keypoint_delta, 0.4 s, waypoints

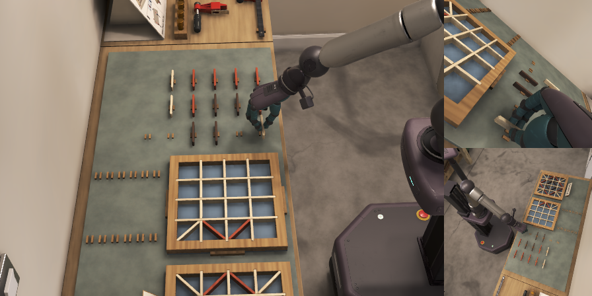R 87 1196 1082, -3 100 0, -100 -3 -4, 1, tips 15 39 124, 24 55 125, 7 55 125, -10 40 61, -21 40 55. Base. Camera 1254, -1 77 64, 100 2 0

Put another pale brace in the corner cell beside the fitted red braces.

R499486409492500507502500500t502517493i498490496m499492496r500501497l500501498 B500500500
